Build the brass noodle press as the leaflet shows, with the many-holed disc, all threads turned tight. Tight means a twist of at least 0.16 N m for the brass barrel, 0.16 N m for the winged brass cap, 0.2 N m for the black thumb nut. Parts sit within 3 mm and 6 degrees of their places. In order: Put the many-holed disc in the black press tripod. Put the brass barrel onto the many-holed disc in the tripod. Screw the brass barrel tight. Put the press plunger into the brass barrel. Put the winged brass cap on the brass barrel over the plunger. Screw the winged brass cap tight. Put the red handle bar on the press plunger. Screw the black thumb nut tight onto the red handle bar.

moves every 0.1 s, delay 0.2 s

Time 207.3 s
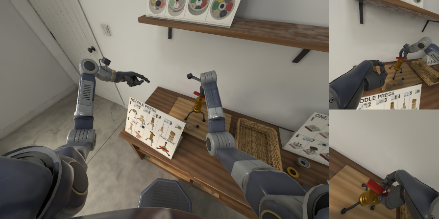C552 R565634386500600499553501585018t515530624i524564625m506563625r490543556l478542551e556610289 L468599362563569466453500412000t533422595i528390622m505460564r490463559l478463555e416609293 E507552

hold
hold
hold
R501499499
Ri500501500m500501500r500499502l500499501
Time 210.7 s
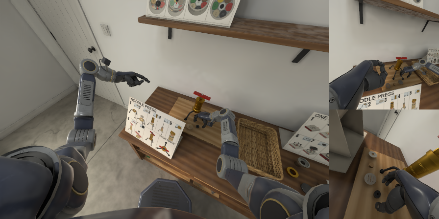C552 R567683358493600494438500578058t515510625i524583625m506583626r490540566l479539559e567625269 L468599362563569466453500412000t533422595i528390622m505460564r490463559l478463555e416609293 E507552

hold
hold
R500499499
hold
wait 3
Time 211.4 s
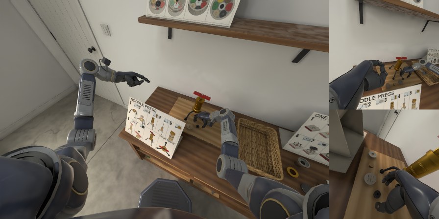C552 R567683358493600494438500578058t515510625i524583625m506583626r490540566l479539559e567625269 L468599362563569466453500412000t533422595i528390622m505460564r490463559l478463555e416609293 E507552

hold
R500504499t500508500i500491500m500491500
R500509499t500502499i500499500m500498499
R500516499t501508499i500496500m500496499r500500499l500501499
R500520499t500504500i500495500m500495500r499500500l500501500
R500518499i500495500m500495500
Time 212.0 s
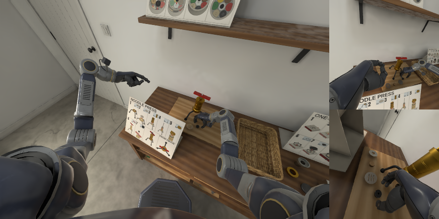C552 R567685358494600494438501578048t515515625i524578625m506578626r490540566l479539559e567624270 L468599362563569466453500412000t533422595i528390622m505460564r490463559l478463555e416609293 E507552

R500511499t500503500i500495500m500496500r500500501l500500501
R500505499t500504500
Rt501512498i499494499m500495499r500500498l500500498
Rt500502500i500499500m500499500r500500499l500499500
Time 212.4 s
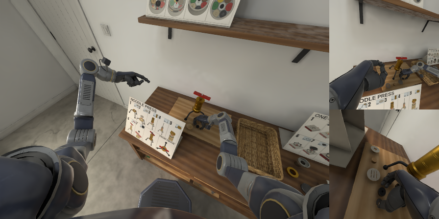C552 R567693358493600494438501578040t515519624i524574625m506574625r490540566l479540560e567623271 L468599362563569466453500412000t533422595i528390622m505460564r490463559l478463555e416609293 E507552

Rt500508498i500495499m500495499r500500498l500500499
Rt499500501i500498501m500497501r500500501l500500501
Rt499508501i500489501m500489501
Rt500499500i500500501m500500501
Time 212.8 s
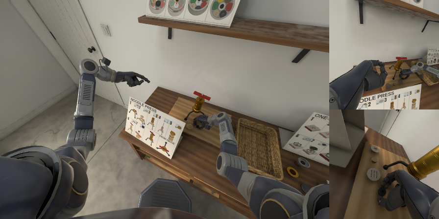C552 R567693358493600494438500578028t515527623i524569625m506570624r490540565l478539559e567623271 L468599362563569466453500412000t533422595i528390622m505460564r490463559l478463555e416609293 E507552

Rt501509498i500495498m500496498r500500499l501500499
Rt502516495i499493497m500494497r500500497l501500497
Rt502518495i499490497m500491497
Rr500500497l501500497
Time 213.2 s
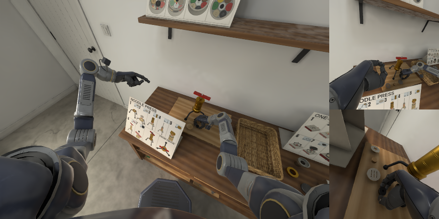C552 R567693358493600494438500578020t515530623i524566625m506565625r490540565l479539559e567623271 L468599362563569466453500412000t533422595i528390622m505460564r490463559l478463555e416609293 E507552

Rr500500497l501500498
Rl501500498
R500498499r500500497l500500498
R500493499 L503500499
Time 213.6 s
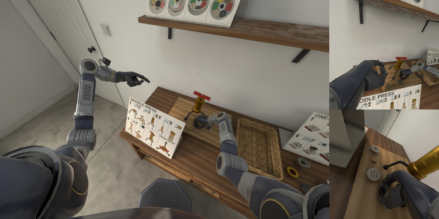C552 R567693358493600494438500578018t515532624i524565625m506564625r490540561l479539555e567623271 L468599362563569466453500412000t533422595i528390622m505460564r490463559l478463555e416609293 E507552

R499487496r500501497l500500498 L507502499501500501500
R495482486500501500500 L512505500502500502500
R489478474500502500500 L518507500503499503500
R485467472500502500500r500501499l500501499 L525510501504499503500
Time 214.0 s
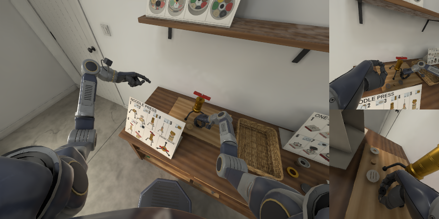C552 R566690358493600494438500578018t515531624i524565625m506564625r490540559l479539553e567624270 L469600362563570466453500412000t533422595i528390622m505460564r490463559l478463555e416609293 E507552

R485456478500502500500 L530513502505499504500
R488449489500503501500 L537516503505499505500e511504502
R491447499499504501500r499501499l500501499 L543519504506499506500
R494446508499504500500 L547521505508499507500
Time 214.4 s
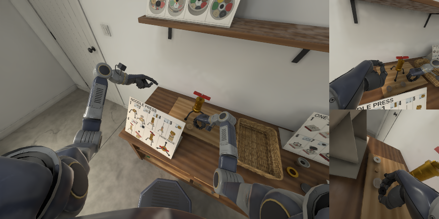C552 R560673348494600495441500581018t515531624i524565625m506564625r490541557l479540552e562630258 L481605364559576472453503412000t533422595i528390622m505460564r490463559l478463555e421612294 E507552

R496446514500504500500 L550522505509499508500
R498447519500505500500 L551522504509499508500
R500450523499505500500 L550522503509499507500
R503453528499504501500 L547521504508498507500
